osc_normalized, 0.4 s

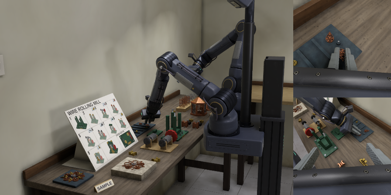R 364 -233 277, 45 65 -61, 78 -62 -9, 110. L 565 -111 37, 42 -58 -70, -81 -58 0, 12. Camera -203 1873 670, 35 -91 -22, -93 -36 -2

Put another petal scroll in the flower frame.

[0.000, 0.000, 0.000, 0.000, 0.000, 0.000, -1.00, 0.021, -0.031, -0.036, 0.000, 0.000, 0.000, 0.79]
